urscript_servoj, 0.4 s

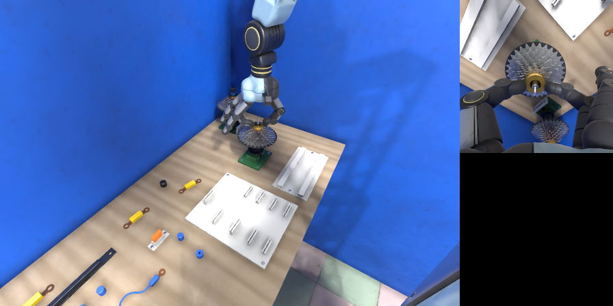R joints 18 64 8 98 -23 19 -56, 696 -136 150, 0 0 -100, 46 89 0, 30, tips 0 -30 158, 30 110 168, 0 24 160, -30 115 165. Torso joints 856. Camera 184 282 597, 64 -39 -66, -53 -85 -1
servoj([0.3199, 1.1203, 0.1422, 1.7123, -0.3987, 0.3393, -0.9772])
rq_move(204)
set_thumb([0.000, -0.030, 0.158])
set_index([0.030, 0.110, 0.168])
set_middle([0.000, 0.024, 0.160])
set_ring([-0.030, 0.115, 0.165])
set_torso([0.856])

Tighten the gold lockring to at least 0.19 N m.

servoj([0.2186, 1.1141, 0.0088, 1.7097, -0.0278, 0.3204, -0.4219])
rq_move(229)
set_thumb([0.000, -0.021, 0.155])
set_index([0.030, 0.101, 0.173])
set_middle([0.000, 0.011, 0.154])
set_ring([-0.030, 0.102, 0.172])
